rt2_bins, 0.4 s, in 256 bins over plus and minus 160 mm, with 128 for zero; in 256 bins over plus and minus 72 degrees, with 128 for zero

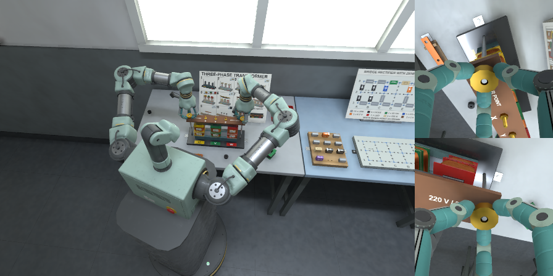R 537 -138 196, 0 0 -100, 8 -100 0, 25, tips 0 -20 147, 18 9 147, -18 10 146. L 441 136 196, 0 0 -100, 88 47 0, 25, tips 0 20 146, 18 -10 146, -18 -10 146. Base. Camera -287 -358 1175, 52 28 -81, 43 -90 -3

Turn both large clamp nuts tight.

0 128 128 128 128 128 37 237 128 128 128 128 128 128 128 128 128 128 128 128 128 128 38 237 128 128 128 128 128 128 128 128 128 128 128 128
